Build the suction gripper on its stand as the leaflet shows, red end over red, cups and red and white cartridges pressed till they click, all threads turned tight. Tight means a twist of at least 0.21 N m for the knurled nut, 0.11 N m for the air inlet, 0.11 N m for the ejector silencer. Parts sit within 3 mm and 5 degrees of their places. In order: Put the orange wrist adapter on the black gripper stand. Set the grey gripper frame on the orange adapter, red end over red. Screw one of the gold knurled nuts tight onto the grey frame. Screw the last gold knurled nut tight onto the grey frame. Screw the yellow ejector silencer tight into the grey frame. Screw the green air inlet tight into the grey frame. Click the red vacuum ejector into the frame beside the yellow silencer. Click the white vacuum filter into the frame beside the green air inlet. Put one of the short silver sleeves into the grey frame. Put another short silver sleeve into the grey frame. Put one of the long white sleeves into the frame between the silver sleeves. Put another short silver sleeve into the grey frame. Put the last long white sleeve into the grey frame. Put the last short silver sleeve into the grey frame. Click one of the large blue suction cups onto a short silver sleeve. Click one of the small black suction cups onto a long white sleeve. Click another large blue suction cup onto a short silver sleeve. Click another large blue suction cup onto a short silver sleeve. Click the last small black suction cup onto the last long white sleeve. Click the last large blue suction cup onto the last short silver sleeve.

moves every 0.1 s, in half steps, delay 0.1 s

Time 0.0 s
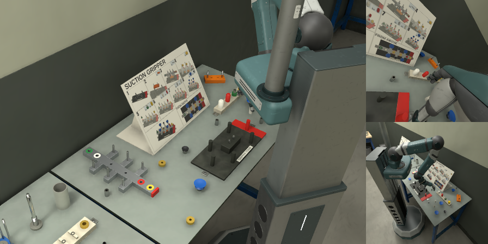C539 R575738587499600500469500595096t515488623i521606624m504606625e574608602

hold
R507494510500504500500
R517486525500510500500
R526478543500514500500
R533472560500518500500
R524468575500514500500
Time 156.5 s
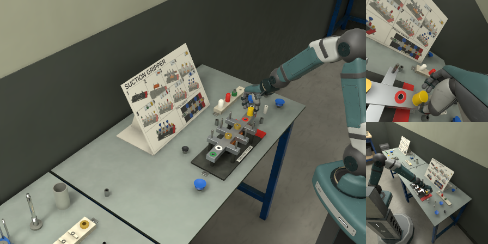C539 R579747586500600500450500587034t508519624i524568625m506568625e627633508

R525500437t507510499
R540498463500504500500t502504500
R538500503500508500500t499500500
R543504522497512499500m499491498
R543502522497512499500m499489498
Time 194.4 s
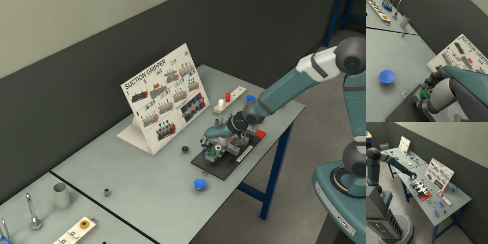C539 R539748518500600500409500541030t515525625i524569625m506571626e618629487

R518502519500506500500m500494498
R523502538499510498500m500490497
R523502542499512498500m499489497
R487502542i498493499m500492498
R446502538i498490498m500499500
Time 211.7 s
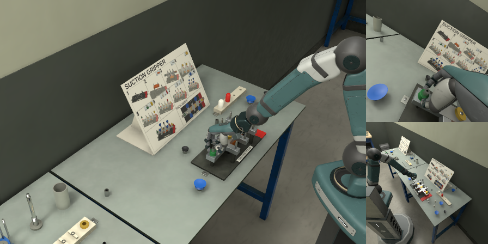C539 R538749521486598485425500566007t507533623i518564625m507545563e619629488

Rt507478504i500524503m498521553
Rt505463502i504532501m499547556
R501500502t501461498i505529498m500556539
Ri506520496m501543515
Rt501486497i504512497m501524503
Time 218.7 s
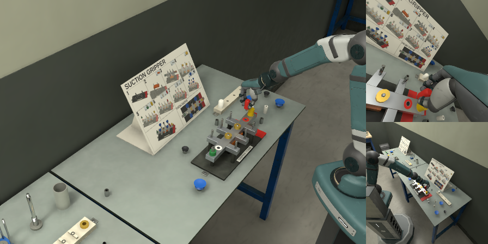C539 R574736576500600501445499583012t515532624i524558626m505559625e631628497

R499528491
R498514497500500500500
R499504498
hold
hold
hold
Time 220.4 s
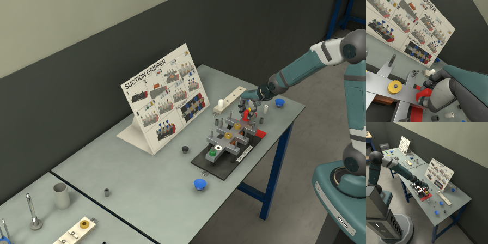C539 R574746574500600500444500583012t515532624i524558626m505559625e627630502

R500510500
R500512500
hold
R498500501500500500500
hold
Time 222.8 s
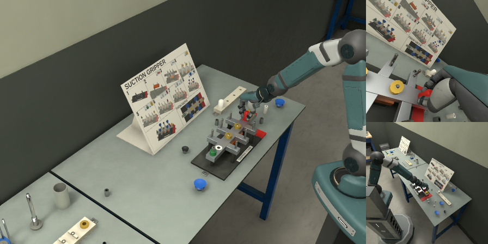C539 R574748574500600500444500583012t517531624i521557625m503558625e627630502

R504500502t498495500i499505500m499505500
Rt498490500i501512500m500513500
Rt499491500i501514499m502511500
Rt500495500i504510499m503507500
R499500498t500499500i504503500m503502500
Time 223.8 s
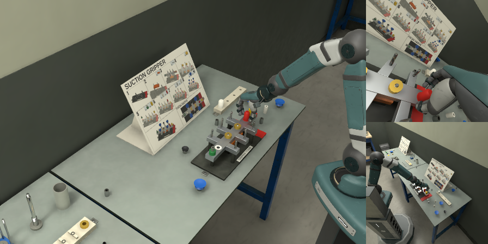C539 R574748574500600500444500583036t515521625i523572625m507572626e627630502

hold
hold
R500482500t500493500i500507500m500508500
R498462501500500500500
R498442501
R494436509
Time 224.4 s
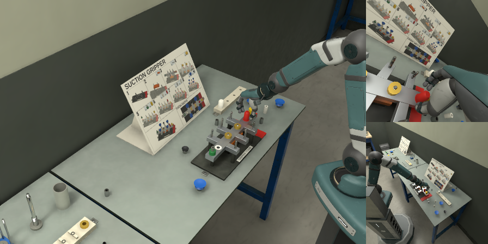C539 R574743574500600500444500583045t515517624i523577625m507577626e629629500

R481456537
R468484564500502500500
R461512579
R460526580500502500500
R461530579500502500500
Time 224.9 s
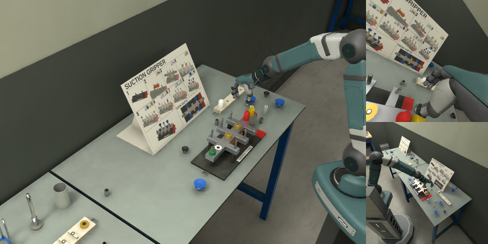C539 R568735586500600500445500584050t515515624i523579625m507579626e626631504

R461532582501502502500
R461532579501502502500
R465530574501502502500
R471528560
R478528546
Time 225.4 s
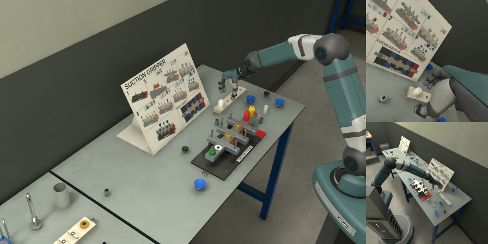C539 R557743607501600499447501585050t515515624i523579625m507579626e616644522

R486526529
R493520514
R497510507
R501504502
hold
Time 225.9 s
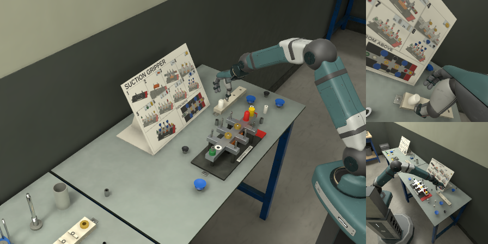C539 R554749615500600500447500585050t515515624i523579625m507579626e612651528

hold
R500514500t500506500i500495500m500494500
R500530500500500500500
R500540500m500494500
R500542500t500504500i500495500m500494500
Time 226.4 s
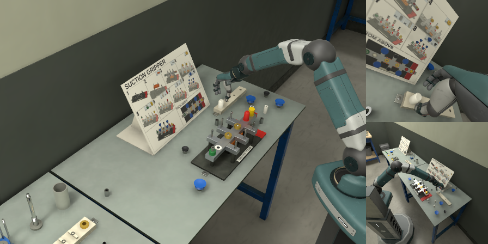C539 R554752615500600500447500585042t515518624i523576625m507575626e612652529

R500536500t500504500i500495500m500494500
R500530500m500494500
R500520500t500504500i500495500m500494500
R500510500t500504500i500495500m500494500
Rt500504500m500494500
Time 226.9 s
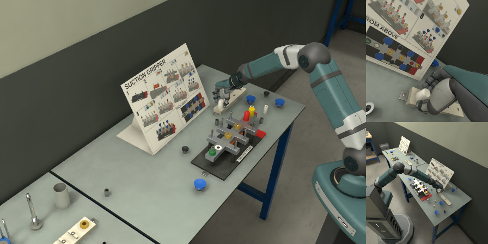C539 R554761615500600500447500585030t515523624i523570625m507567626e610656532

R499502498t500504500i500495500m500494499
Rt500504500i500495500m500494499
Rt500504500i500495500m500499500
R502500499t500499500i500495500
Rt500499500i500495500
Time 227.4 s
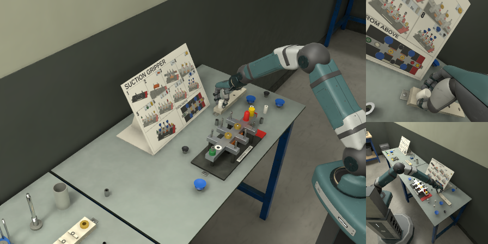C539 R554762615500600500447500585019t515528625i523562625m507561626e610657532

Rt501512497i499495498m499493497
Rt502523493i498491496m499488495
Rt503532488i498486494m499484493
Rt502524492i498488496m500488495
Rt501520493i498490496m500489495
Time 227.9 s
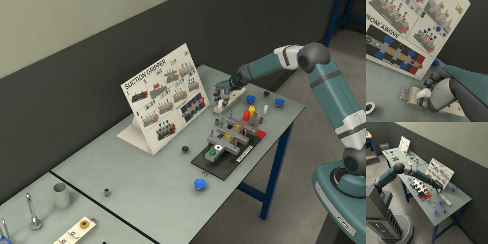C539 R554762615500600500447500585015t516530624i523561625m506560625e610657532

hold
hold
R499478498
R499456496
R499436484
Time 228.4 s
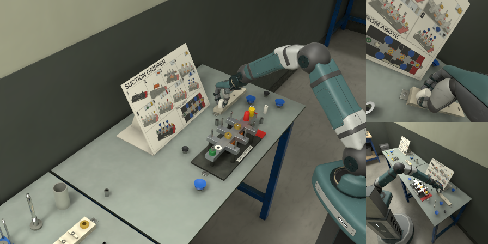C539 R554760615500600500447500585015t516530624i523561625m507560626e610656531

R496428469500496500500
R492426445500494500500
R489432423500492500500t501522492i499489496m499488494
R488440410500488500500
R489450404499488498500t501525491i498488496m498487494
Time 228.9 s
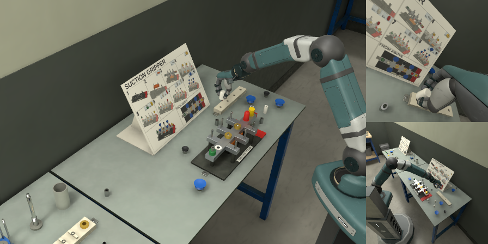C539 R552742603499600500443499582015t516530624i523561625m507560625e615643519

R487458398497486499500t502528489i497487495m498485493
R486464396499486498500t502529488i497486495m499484492
R485470395499484498500
R484476393499484498500
R484482390497482499500
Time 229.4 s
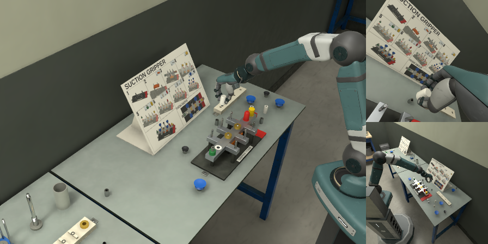C539 R550731576500600501433499574015t515530624i524560625m507560625e622631501

R483488389497482499500
R482496387498480501500
R483504389500478500500
R482518394499478498500
R483530403497480499500
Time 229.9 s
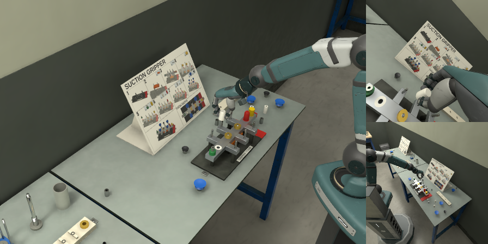C539 R546728547500600501420499561015t515530624i524560625m508560626e629626487

R486542425497486499500
R491548451498490501500
R494542473t502526490i498488495m498485492
R495530489t501520493i498491497m498488494
R497516495
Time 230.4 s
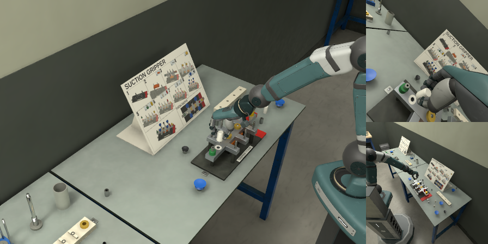C539 R544739531500600500414500551015t515530624i524560625m508560626e627626486

Ri498491497
hold
R500500500
hold
hold
hold
R501500502
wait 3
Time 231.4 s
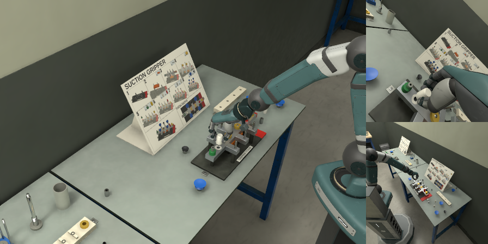C539 R544741530500600500414500551015t515530624i524561625m506560625e625627487

R500502500
R501506502
R502510503
R501512502
R500512500
R500510500500500500500
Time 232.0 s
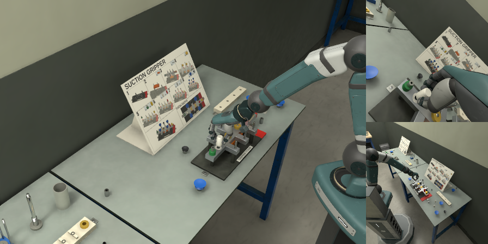C539 R544743530500600500414500551015t515530624i524561625m506560625e624627487

R500510500
R500512500
R500512500
R500512500
R500510500
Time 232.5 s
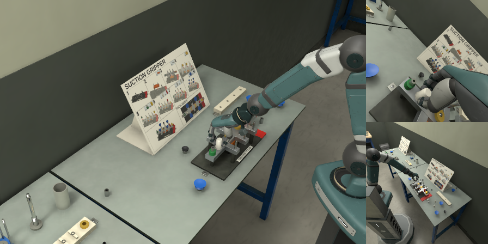C539 R544746531500600500414500551015t515530624i524561625m506560625e622628489

R500510500
R502512499t500522493i498490497m499487494
Rt501525491i498489496m499486493
R500500500t501527489i498487495m499485492
hold
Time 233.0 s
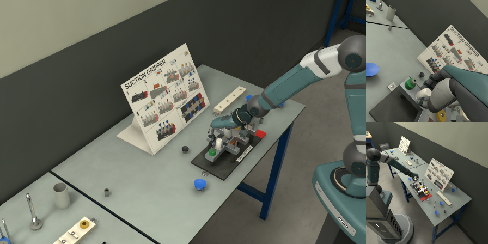C539 R544747530500600500414499551015t515530624i524560625m506560625e621628489

hold
Ri498488496
hold
hold
R500504500t503534485i497484494m499481490
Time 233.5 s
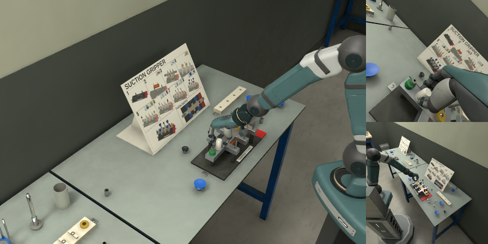C539 R544747531500600500414500551015t515531624i525560625m506560625e621628489

R500510500t503535484i496483493m499480489
R500514500t503536483
R502518499
R501520502i497482493m503485492
R501522502t505535483i497481492m505487493
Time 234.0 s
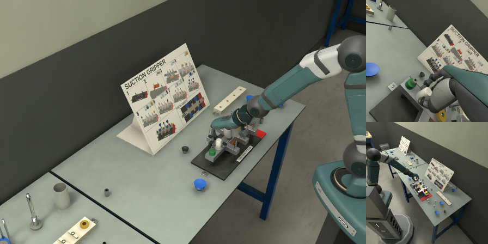C539 R544747530499600500414499551011t514532623i524561625m501555623e620629490

R501524502
hold
hold
hold
R496510493t500529488i495484494m498487494
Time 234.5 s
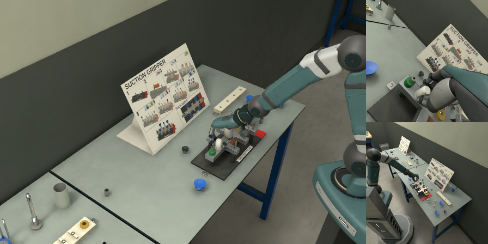C539 R544748531499600501414499551013t519532623i527562625m507557624e620629490

R494498492t500512497i498494498m499495498
R496496493t500499500i500501500m500501500
Rt501496500i500503500m501503499
Rt501495500i500504500m501505500
Rt499488500i500510499m501514500
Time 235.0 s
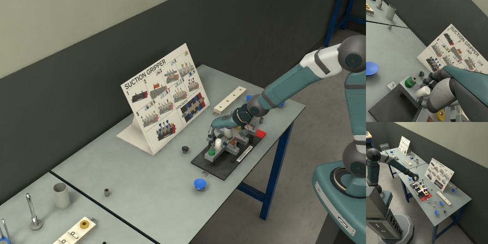C539 R544747531500600500414500551018t519530623i527565626m506560624e621629489

R498498497t497491501i498509500m501516501
Rt497494501i497506500m500514500
R500496500t497496500i497503500m500506500
R500480500t498498500m499501500
R496462498
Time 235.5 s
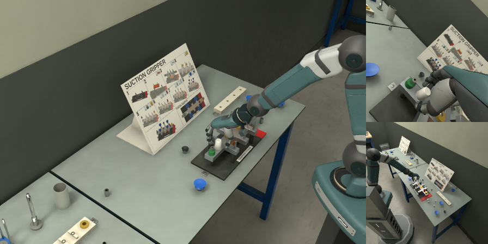C539 R544746530500600500414500551041t516520624i524574625m507577625e621628489

R480452492500496500500m500499500
R460454483500492500500
R438464472500486500500
R418476461500484500500
R409484457500484500500
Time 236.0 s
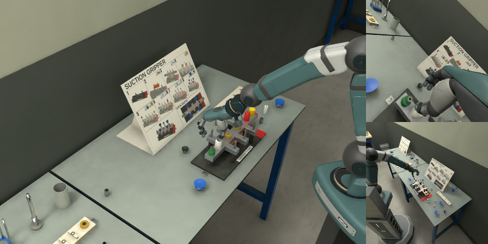C539 R536736527500600500411500545042t515518624i524575625m507576625e624627486

R408490456500484500500
R407496454500484500500
R407500454498486501500
R407506454499486503500
R408508453499486503500
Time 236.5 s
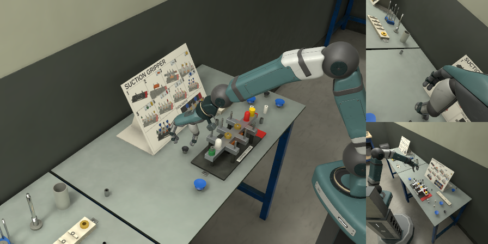C539 R508733515501600500405501531042t515518624i524575625m507576625e609632487

R410512455499488503500
R410516455498490501500
R408518456500490500500
R409522457501490502500
R412526458499490503500
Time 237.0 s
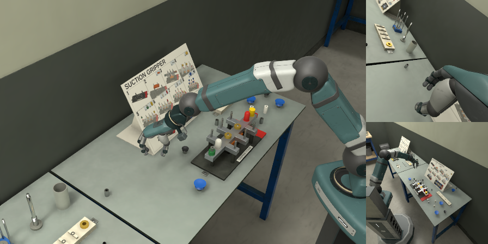C539 R483737504501600500402501520042t515518624i524575625m507576625e591644486

R413530457499490503500
R415534458499492503500
R416538460499492503500
R418540463499492503500
R423542465499494503500
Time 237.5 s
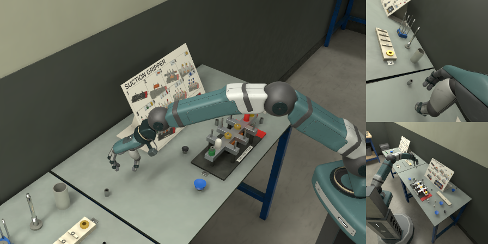C539 R460746493501600500401501511042t515518624i524575625m507576625e574663484

R437540470499496503500
R451534477501496502500
R469528487
R483522492
R492512496499500503500
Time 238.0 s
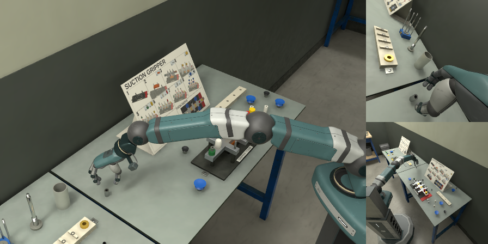C539 R447755487501600500400501508042t515518624i524575625m507576625e563688481

hold
R500500500
hold
R500502500t500504500i500495500m500496500
R500514500
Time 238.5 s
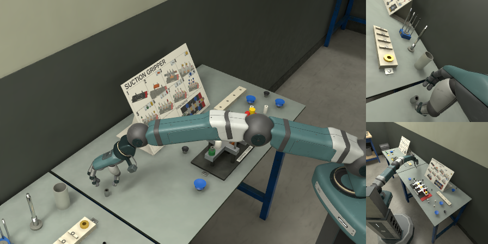C539 R446756486500600500400500508042t515518624i524575625m507576625e563690481

R500526500t500504500m500496500
R501534502t500504500i500496500m500496500
R501536502i500496500m500496500
R502534499t500503500i500496500m500496500
R500528500t500503500i500495500m500496500
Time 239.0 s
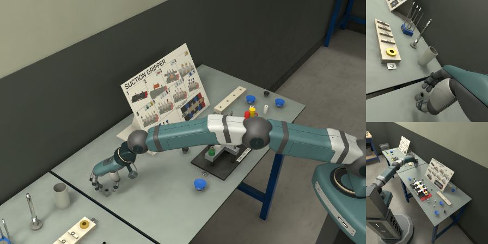C539 R446764486500600500400500508029t515524624i524568625m507569625e562693481

R500518500t500503500i500496500m500496500
R500510500t500504500i500495500m500496500
Rt500504500i500495500m500496500
Rt500504500i500495500m500496500
Rt500504500i500495500m500496500
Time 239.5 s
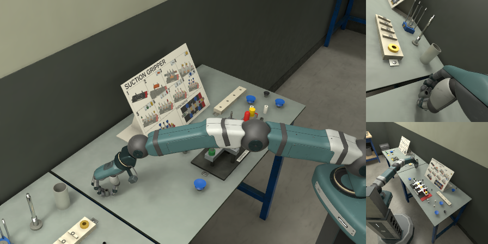C539 R446768486500600500400500508018t516529624i524561625m507563625e562695481

Rt500504500i500495500m500496500
Rt500504500i500495500m500496500
Rt500502500m500496500
Rt499500500i500499500m499500500
Rt500506498i499498499m499498499
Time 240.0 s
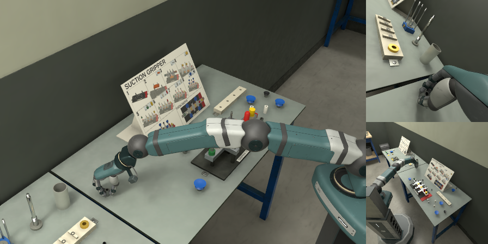C539 R446768486500600500400500508009t516532625i524555626m507558625e562695481

Rt501512496i498495498m499496498
Rt502516495i498493497m500493497
Rt501513496
Rt501512496m500492496
Ri499494498
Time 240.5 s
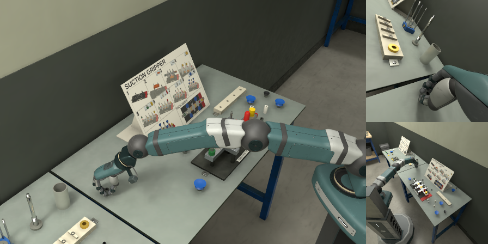C539 R446768486500600500400500508005t516536623i523553625m506559625e562695481

Rt500512496
hold
hold
hold
hold
hold
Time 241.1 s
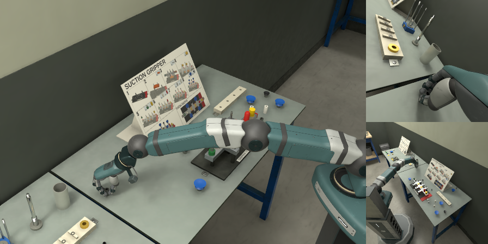C539 R446768486500600500400500508005t516536624i524552625m506559625e562695481

Rt500506498i499498499m500496498
Rt501500500i500500501m500499500
Rt500498500i500502500m500502500
Rt500496500i500504500m500504500
Rt500490500i501515500m500511500
Rt500483500i500519500m500517500
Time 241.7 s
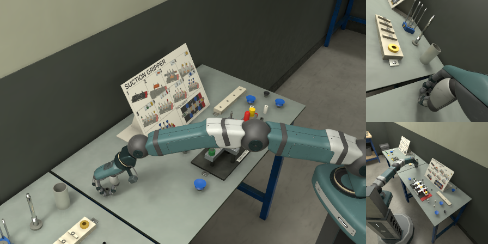C539 R446768486500600500400500508011t516532624i524555625m506562625e562695481

Rt500487500i500518500m500513500
Rm500506500
hold
hold
hold
hold
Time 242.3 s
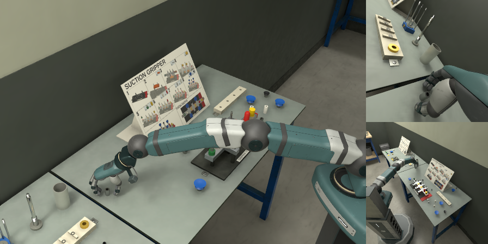C539 R446768486500600500400500508042t515518624i524575625m506575625e562695481

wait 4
R500486500
R500472500
R500458500
R500450500
R500454500
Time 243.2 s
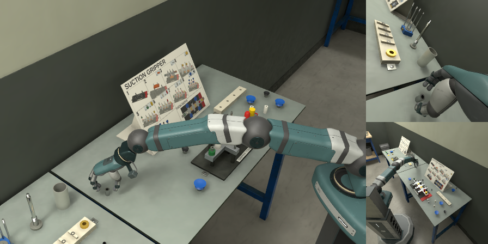C539 R446761486499600500400499508042t515518624i524575625m506575625e562692481

R500466500
R500488500
R500506500
R500510500
hold
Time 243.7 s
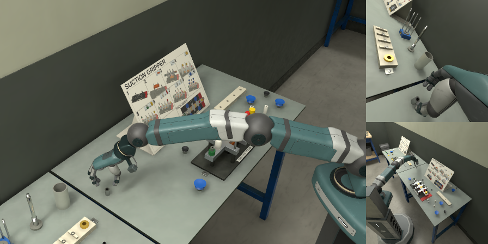C539 R446756486500600500400500508042t515518624i524575625m506575625e563689481

hold
R502512503t500505500i500496500m500495500
R502526506
R502536506m500495500
R501538504t500503500i500496500m500495500
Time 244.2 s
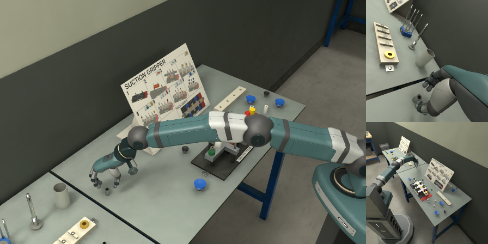C539 R446760487500600500400500508035t516522624i524572625m506571625e562691481

R501532502500500500500i500496500m500495500
R501526502t499502500m500495500
R500516500t499503500i500496500m500495500
R500508500i500496500m500495500
R500504500t500503500m500495500
